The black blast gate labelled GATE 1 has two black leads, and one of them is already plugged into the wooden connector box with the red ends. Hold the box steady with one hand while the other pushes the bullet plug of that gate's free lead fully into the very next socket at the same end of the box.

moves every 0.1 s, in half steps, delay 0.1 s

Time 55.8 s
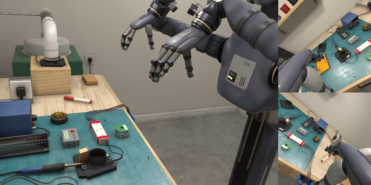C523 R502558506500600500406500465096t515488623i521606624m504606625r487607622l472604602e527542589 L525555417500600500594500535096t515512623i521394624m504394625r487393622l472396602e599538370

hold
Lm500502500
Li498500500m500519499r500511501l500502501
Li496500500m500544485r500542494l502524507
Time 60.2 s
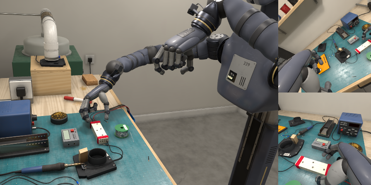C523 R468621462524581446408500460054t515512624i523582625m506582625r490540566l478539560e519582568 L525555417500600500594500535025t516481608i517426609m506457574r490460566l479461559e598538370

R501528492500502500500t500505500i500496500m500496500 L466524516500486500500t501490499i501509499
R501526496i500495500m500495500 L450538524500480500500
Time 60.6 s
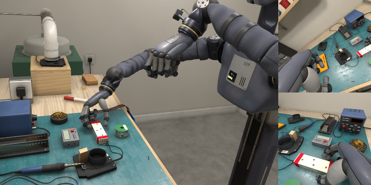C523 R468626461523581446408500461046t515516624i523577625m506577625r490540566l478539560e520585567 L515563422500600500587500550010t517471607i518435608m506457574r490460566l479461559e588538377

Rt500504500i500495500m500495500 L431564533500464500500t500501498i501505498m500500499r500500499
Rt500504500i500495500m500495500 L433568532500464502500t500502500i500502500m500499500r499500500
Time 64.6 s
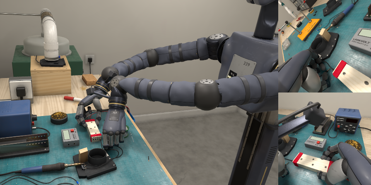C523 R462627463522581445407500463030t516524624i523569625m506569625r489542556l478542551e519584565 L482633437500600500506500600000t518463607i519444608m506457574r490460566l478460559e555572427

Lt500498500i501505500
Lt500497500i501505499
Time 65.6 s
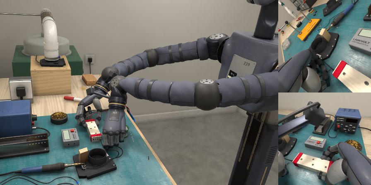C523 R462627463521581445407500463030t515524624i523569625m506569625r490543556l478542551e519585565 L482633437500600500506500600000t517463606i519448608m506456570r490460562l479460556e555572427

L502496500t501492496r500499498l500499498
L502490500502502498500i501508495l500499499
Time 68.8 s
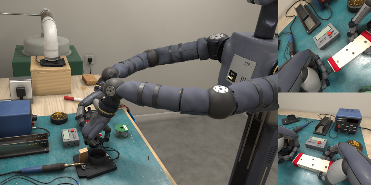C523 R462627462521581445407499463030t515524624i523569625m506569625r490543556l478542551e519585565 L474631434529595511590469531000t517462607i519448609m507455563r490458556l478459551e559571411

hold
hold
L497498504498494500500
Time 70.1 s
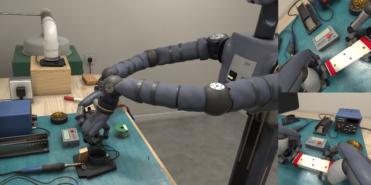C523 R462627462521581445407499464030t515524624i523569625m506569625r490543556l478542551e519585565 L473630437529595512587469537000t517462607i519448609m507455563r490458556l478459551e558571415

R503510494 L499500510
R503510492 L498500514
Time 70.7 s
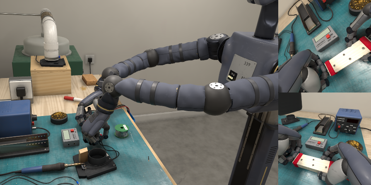C523 R462627462521581445407500464030t514524624i523568625m506569625r490543556l478542551e519585564 L473630437529595512587469538000t516462607i519448609m507455563r490458556l478459551e558571416

R506510489 L495500526
L493500525
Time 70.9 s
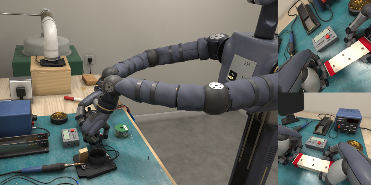C523 R462627462521581446407500464030t514524624i523568625m506569625r490543556l478542551e519585564 L473630438529595512587469538000t514461606i519448609m507455563r490457556l478459551e557571417

Rt505534488
hold
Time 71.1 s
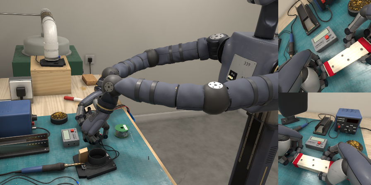C523 R462627462521581446407500464030t514524624i523568625m505569625r490543556l478542551e519585564 L473630438529595512587469538000t513461606i519448609m507455563r490457556l478459551e557571417

hold
R505510491 L498500514
R505510495 L499500508t505486491i504515488
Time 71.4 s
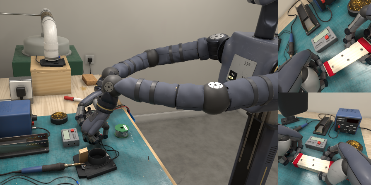C523 R462627462521581446407500464030t514524624i523568625m505569625r490543556l478542551e519585564 L473630438529595512587469538000t513461606i519448609m507455563r490457556l478459551e557571417

R502510498 L499500504t501495498i501506497
R502510500 L500498498t500501500i500499500
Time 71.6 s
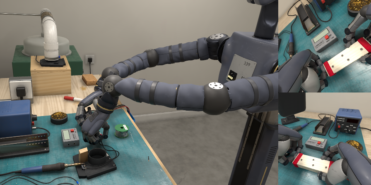C523 R462627462521581445407500464030t514524624i523568625m506569625r490543556l478542551e519585564 L473630438528595512587469537000t513461606i519448609m507455562r490457556l478459551e557571417

L501494496504500499500t500502500i500498500
L501490494508498499500t500504500i500496500
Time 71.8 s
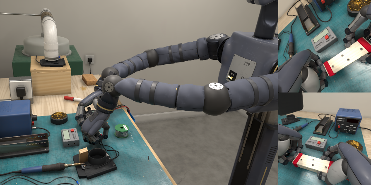C523 R462627462521581445407500463030t515524624i523568625m506569625r490543556l478542551e519585565 L473630438528595512588469537000t513462607i519447610m507455562r490457556l478459551e557571416

L507488491514496498500t500505500i500496500
L513488490521494497500t502506500i499492499m500501505r500502504l500501501
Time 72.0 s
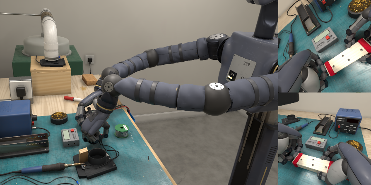C523 R462627462521581445407499463030t515524624i523568625m506569625r490543556l478542551e519585565 L473629438529594517587467537000t513464606i519445609m507455562r490457556l478459551e558571414

L517494492523494497500t503503500i499494499m500502507r500501503l501502505
L519498494519496496500i499496499m500501508r500502507l500501504
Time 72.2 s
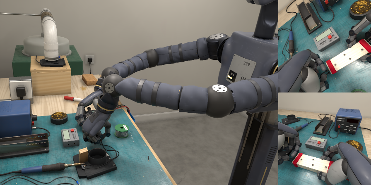C523 R462627462521581445407499463030t515524624i523568625m506569625r490543556l478542551e519585565 L475628437529593523586464536003t514467606i519442609m507455563r490457557l478459551e559571412

L517500496513496496500t502500500m500500506r500500504l500501503e514502474
L514500498510496497500m500500505r500500504l500500502e509498477
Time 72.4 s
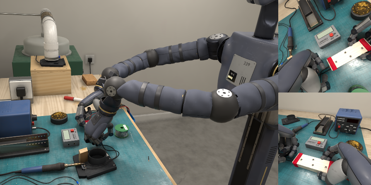C523 R462627462521581445407499463030t515524624i523568625m506569625r490543556l478542551e519585565 L477627437530590531585460535006t516468606i518438608m507456570r490459561l478460555e561572407

Lt501500500m500500502r500500502e508502487
Lm500500502r500500502l501500502
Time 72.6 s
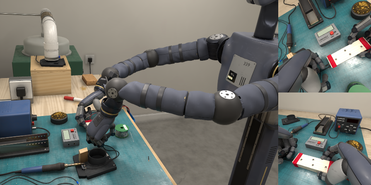C523 R462627462521581445407499463030t515524624i523568625m506569625r490543556l478542551e519585565 L478627437530589534584458534006t517468606i518438608m507456572r490459563l478460556e562572405

Lr500500502
Lr500500502l500500502
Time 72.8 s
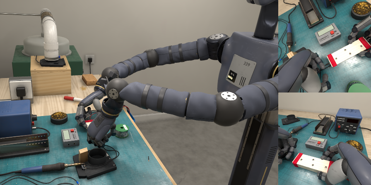C523 R462627462521581445407499463030t515524624i523568625m506569625r490543556l478542551e519585565 L479627437530589535584458534006t517468606i518438608m507456573r490459564l478460557e562572405

L500502500r500501501l500500502
L500510500r500501501
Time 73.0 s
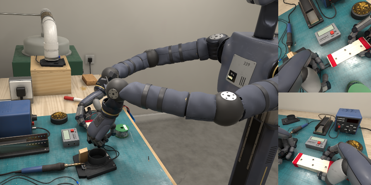C523 R462627462521581445407499463030t515524624i523568625m506569625r490543556l478542551e519585565 L479627437530589535584458534006t517468606i518438608m507456574r490459566l478461558e562572405

L500516500
L500516502
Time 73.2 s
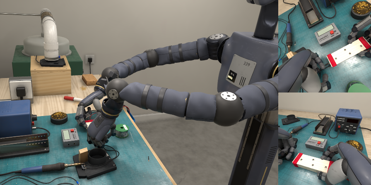C523 R462627462521581445407499463030t515524624i523568625m506569625r490543556l478542551e519585565 L479628437530589535584458534006t517468606i518438608m507456574r490459566l478461559e562573405

L500514502
L497510504l500500501
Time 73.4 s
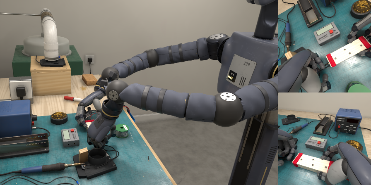C523 R462627462521581445407499463030t515524624i523569625m506569625r490543556l478542551e519585564 L479629438530589534584458534006t517468606i518438608m507456574r490460566l479461559e562573406

L497508508
R503510496 L496506512
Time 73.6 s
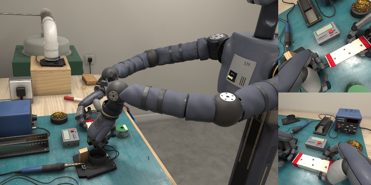C523 R462627462521581445407499463030t515524624i523569625m506569625r490543556l478542551e519585565 L479629438530589534584458535005t517468606i518439608m507456574r490460566l479461559e562573406

R503510494 L494504513
R505510493 L494502517
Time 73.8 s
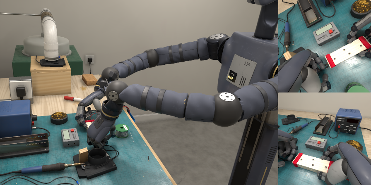C523 R462627462521581445407499463030t515524624i523568625m506569625r490543556l478542551e519585565 L478630438530589534584458535005t517468606i518439607m507456574r490460566l479461560e562574406

R506510489 L495502522
R506510487 L493500525
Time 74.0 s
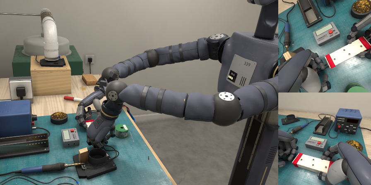C523 R462627462521581445407499464030t514524624i523568625m506569625r490543556l478542551e519585564 L478629438530589535583458536005t517468606i518439607m507456574r490460566l479461560e562573407

R508510485 L492500529
R508510483 L492502533
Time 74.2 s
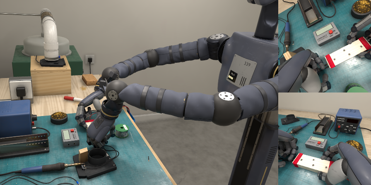C523 R462627462521581446407500464030t514524624i523568625m505569625r490543556l478542551e519585564 L478629438530589535583458536005t517468606i518439607m507456574r490460566l479461560e561573407

R509510481t506534488i498482494 L491502537
Rt505534488i499483495
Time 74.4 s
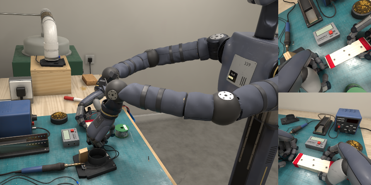C523 R462627462520581446407500464030t513524624i523568625m505569625r490543556l478542551e519585564 L478629439530589535583458537005t517468606i518439607m507456574r490460566l479461560e561573408

R511510481
Li499498502
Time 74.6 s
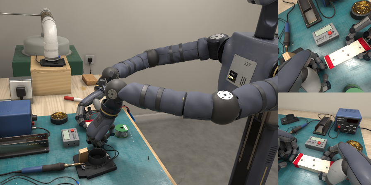C523 R462627462520582446407500464029t512524624i523568625m505569625r490543556l478542551e519585564 L478629440530589535583458537005t517468606i518439607m507456574r490460566l479461560e561573408

hold
hold
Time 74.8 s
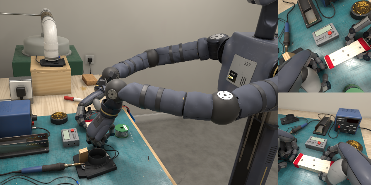C523 R462627462520582446406500465029t512524624i524568625m505569625r490543556l478542551e519585564 L478629440529589535583458537005t517468606i518439607m507456574r490460566l479461560e561573408

R508510487 L495502522
R505508491 L496502512
R503506496 L499502504
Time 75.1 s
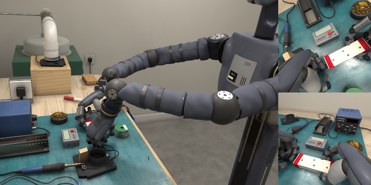C523 R462627462521581446407500464029t512524624i524568625m505569625r490543556l478542551e519585564 L478629439530589535583458536005t517468606i518439607m507456574r490460566l479461560e561573408

R502504500t504526492i498487496m500487495 L501502496i499498502
R502502500t501509498i499495499m500495499 L503496494
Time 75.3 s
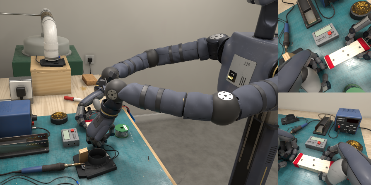C523 R462627462521581446407500464030t513524624i524569625m506569625r490543556l478542551e519585564 L478629439530589535584458535005t517468606i518439608m507456574r490460566l479461560e561574407

Rt499499500i500501500m500501500 L503490494
Rt499498500i500502500m500502500 L503482492i500498501
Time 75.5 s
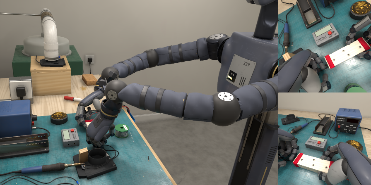C523 R462627462521581446407500463030t514524624i524569625m506569625r490543556l478542551e519585564 L478629439530589535584458534005t517468606i518438608m507456574r490460566l479461560e562573407

R500500500t499497500i500503500m500503500 L503476490
R500492500t499496500i500504500m499504500 L504468488i500501499
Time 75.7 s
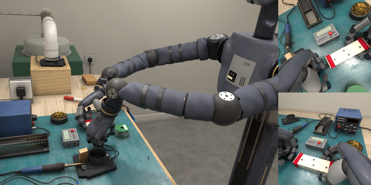C523 R462627462522581445407500463034t513522624i524571625m506571625r490543556l478542551e519585564 L478627438530589535584458534006t517468606i517437609m507456574r490460566l479461560e562573406

R500480502t501490500i500510500m500511500r500498503l501498504 L506462489
R497466508m500508500r500497504l500499503 L505458491e502476488
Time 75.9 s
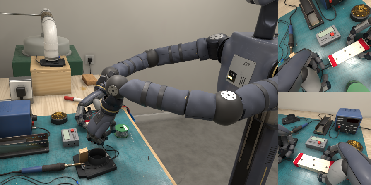C523 R462626462522581446407500463038t513520624i524573625m505573625r490543556l478542551e519585564 L478624437530589535584458534006t517468606i518437609m507456574r490460566l479461560e562571405

R494456513t502494500r500498506l501498506 L505458491i500501499e499472490
R491450521t501499500m501501500 L503462490
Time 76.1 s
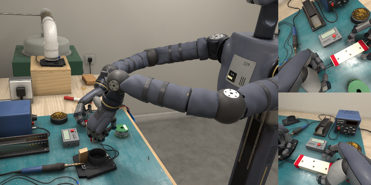C523 R462622463521581446407500463053t514513624i524580625m505581625r490541559l478540554e519582566 L479618435530589535584458534006t517468606i518438609m507456574r490460566l479461560e563567403

R490448529l500500503e497470522 L503470492
R488450531r500500502l500500502 L503476494
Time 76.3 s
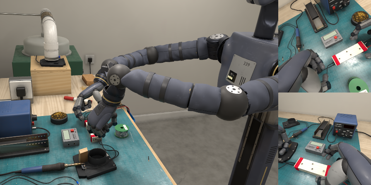C523 R460616466521581445407500463054t514512624i524581625m506581625r490540562l479539557e519579568 L480614434530589535584458534006t517468606i518438608m507456574r490460566l479461560e563565402

R488460529r500500502 L503482496
R491472523t501500500
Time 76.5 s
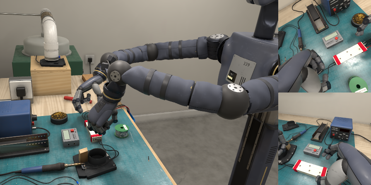C523 R459612468521581445407500464054t514512624i524581625m506581625r490540563l478539558e519578570 L480612434530589535584458534006t517468606i518438608m507456574r490460566l479461560e563565401

R494480517r500500502l501500501 L500498500
R497488510
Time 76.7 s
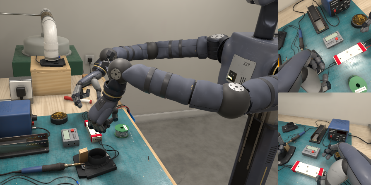C523 R458609471522581445407500463054t514512624i524581625m506581625r490540564l478539559e519576571 L480611434530589535584458534006t517468606i518438608m507456574r490460566l479461560e563564401

hold
hold
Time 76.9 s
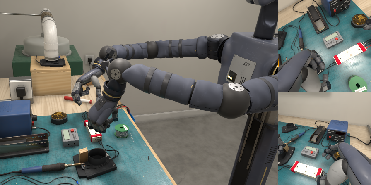C523 R458607472521581445407500463054t515512624i524581625m506581625r490540566l479539559e519576572 L480611434530589535584458534006t517468606i518438608m507456574r490460566l479461560e563564401

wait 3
L502498500
R500500500
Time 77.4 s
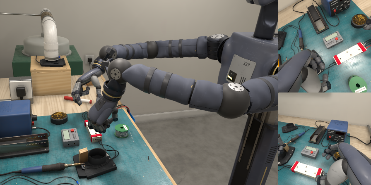C523 R458607472522581445407500463054t515512624i524581625m506581625r490540566l479539559e519576572 L480611434530589535584458534006t517468606i518438608m507456574r490460566l479461560e563564401

hold
L500500500
hold
R503504496t500499500m500501500 L500504502
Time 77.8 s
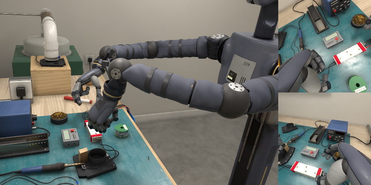C523 R458607472522581445407500463054t515512624i524581625m506581625r490540566l479539559e519576572 L480611434530589535584458534006t517468606i518438608m507456574r490460566l479461560e563564401

R506514489 L499510504
R508524483 L499516504
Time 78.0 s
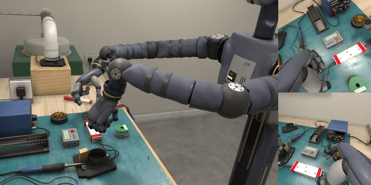C523 R458607472522581445407500463054t515512624i524581625m506581625r490540566l479539559e519576572 L480611434530589535584458534006t517468606i518438608m507456574r490460566l479461560e563564401

R509528481 L499518504
R509532479 L499520504
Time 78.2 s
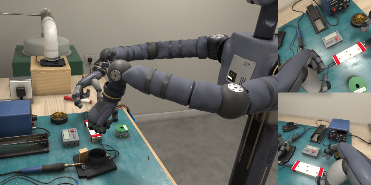C523 R459610470522581446407500463055t515512624i524581625m506582625r490540566l479539559e519577571 L480612434530589535584458534006t517468606i518438608m507456574r490460566l479461560e563565402

R511538477 L497520506
R511540479 L497520506
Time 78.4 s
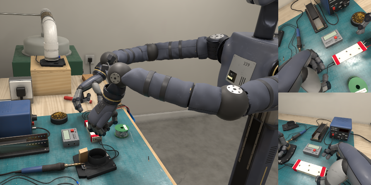C523 R460614468522581446407500463055t515512624i524581625m506582625r490540566l479539559e519579569 L480615435530589535584458534006t517468606i518438608m507456574r490460566l479461560e563566402

R508540483 L499520506
R506536487 L499518506
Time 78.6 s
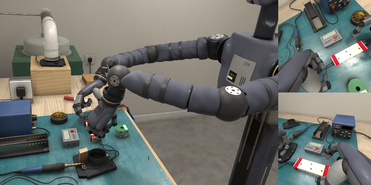C523 R461619465522581446407500463055t515512624i524581625m506582625r490540566l479539559e519582567 L479618436530589535584458534006t517468606i518438608m507456574r490460566l479461560e563568403

R503530492 L499518504500502500500
R502526498t500506500i500495500m500495500 L499516504
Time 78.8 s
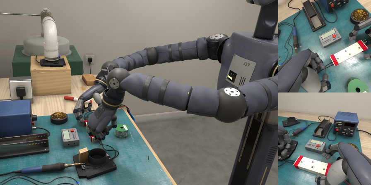C523 R462622464522581446407500463055t515512624i524581625m506582625r490540566l479539559e519583566 L479619436531589535584458534006t517468606i518438608m507456574r490460566l479461560e563569403

R502520500e502504500 L497514504
R500512500i500495500m500495500e500498500 L497514504
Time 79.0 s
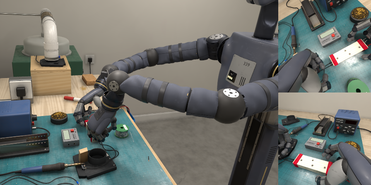C523 R462626464522581446407500463050t515514624i524579625m506579625r490540566l479539559e520584566 L479621437531589535584458533006t517468606i518438608m507456574r490460566l479461560e562570404

R500504500t500504500i500495500m500495500 L499514504
Rt500503500i500495500m500495500 L499512504
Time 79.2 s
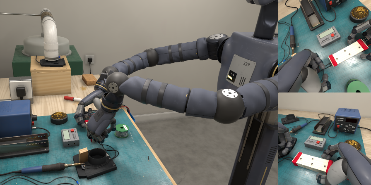C523 R462627464522581445407500463044t515517624i524576625m506577625r490540566l479539559e519584566 L479623437531589535584458533006t517468606i518438608m507456574r490460566l479461560e562571405

Rt500503500i500495500m500495500 L500512502
R500500500t500504500i500495500m500495500 L500510502
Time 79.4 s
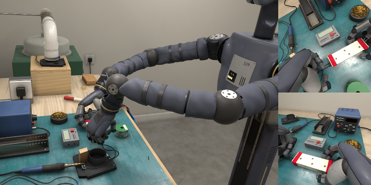C523 R462627464522581445407500463040t515519624i524573625m506574625r490540566l479539559e519584566 L479624437531589535584458533006t517468606i518438608m507456574r490460566l479461560e562571405

Ri500495500m500495500 L500508502
Rt500504500i500494500m500495500 L500508502
